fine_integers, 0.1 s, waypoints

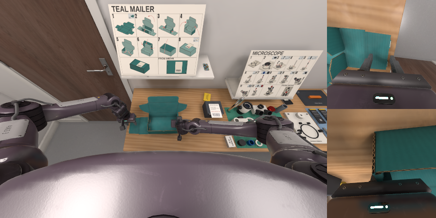R 450 -104 22, 55 1 -83, -2 100 0, 9. L 424 233 31, 0 -7 -100, -1 100 -7, 50. Base. Head 0 60. Camera 121 1 772, 50 0 -87, 0 -100 0
45050,-10397,2193,-240,25568,36,943,42406,23258,3085,181,-31382,1153,5020,0,0,0,-17,10461

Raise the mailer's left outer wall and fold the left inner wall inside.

45246,-10487,1491,-98,25299,175,850,42523,23139,2098,172,-31431,1120,5020,24,-2,-3,-31,10459
